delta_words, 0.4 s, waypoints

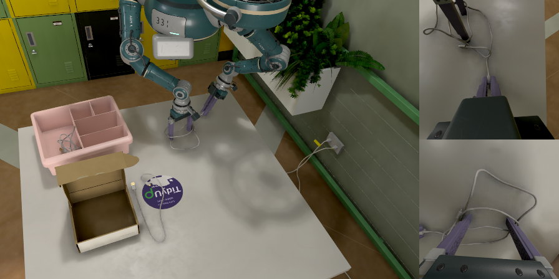R -23 999 972, 0 100 0, -77 0 -63, 80. L 78 997 1110, -41 87 -26, -58 -3 82, 7. Camera 1762, 7 72 69, 99 -10 0

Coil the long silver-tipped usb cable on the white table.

R left 1 open 1 L left 12 up 31 away 9 tipleft 1 close 7
